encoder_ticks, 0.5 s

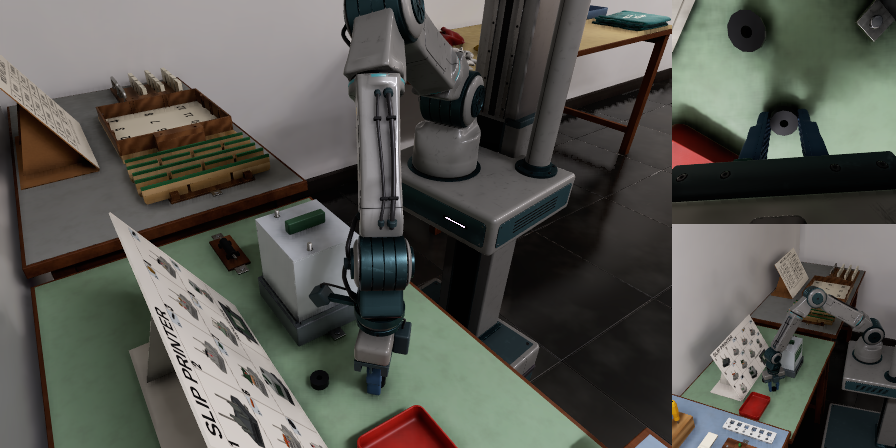R joints -16 51 21 97 -28 38 -75, 522 277 16, 0 -1 -100, -80 -60 0, 29. Torso joints 494. Base. Camera 853 615 610, -51 -66 -55, -78 62 -2
1865,2626,2286,3151,1734,2475,1196,29,494,0,0,2048

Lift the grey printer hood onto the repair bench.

1861,2584,2276,3164,1776,2490,1270,44,495,0,0,2048
